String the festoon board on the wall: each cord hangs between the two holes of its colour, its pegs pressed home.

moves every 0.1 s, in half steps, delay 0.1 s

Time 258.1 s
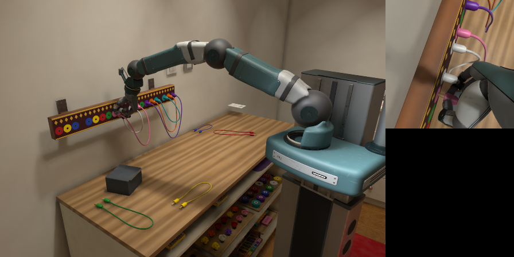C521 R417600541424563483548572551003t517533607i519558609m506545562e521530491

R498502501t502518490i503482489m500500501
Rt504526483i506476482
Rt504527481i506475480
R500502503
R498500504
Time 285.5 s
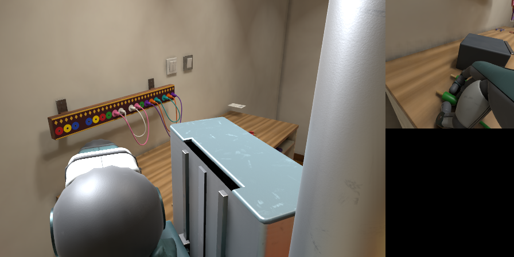C521 R403676486446583516527499596011t518528606i517565608m506543574e448574389

R501500498
hold
Rt500505500i501495500
R500500497
Ri501495500
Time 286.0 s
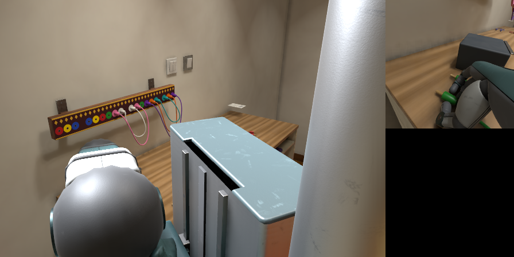C521 R403676485446583516527499596009t518529606i518564608m506543574e448574389

R498500499t500499500i500495500
Rt500501498i500497498m500500499
Rt501505496i501494496m500500497
Rt501510495i502492495
Rt500507497i501494497m500500497
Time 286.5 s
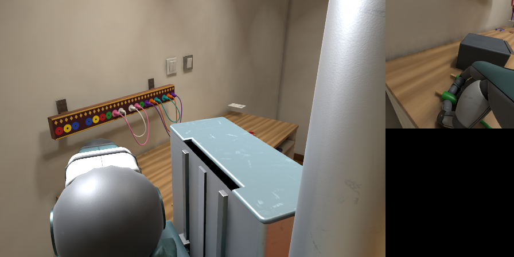C521 R403676485446583516527499596004t518532605i518559607m506543573e448573389

R498498499t500505499i501495498m500500497
Rt500503500i500495499m500500497
R500500500m500500497
Rt501504498m500500497
R501480498t501507497i502492496m500500497
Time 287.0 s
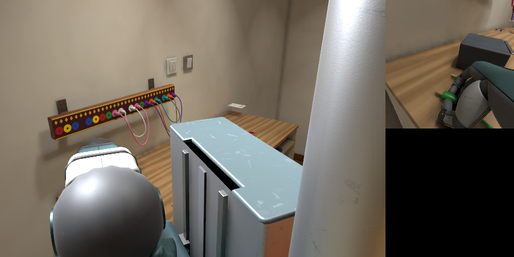C521 R403676485446583516527499596003t518533606i518559608m507544568e448573389

R500450500t501509495i502490494m500500497
R500414503498502503500t501511494i502488493
R500390500494508505500t501513493i502487492m500501498
R500370500489510509500t502514493i503486491
R500364500488514511500t502516492i503484490
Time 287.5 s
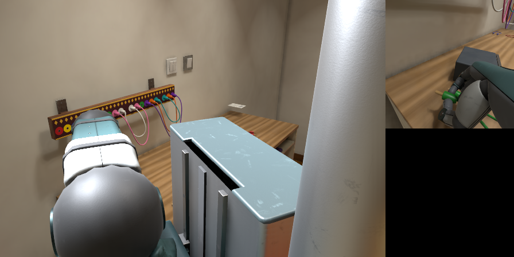C521 R403660485445582516530501595002t517534605i518559608m507544564e447554392

R500360500486516512500t503518490i504482488m500501499
R498358499486516512500t503520488i504480486
R498360499485516511500
R498360499485516511500
R500360500485516511500
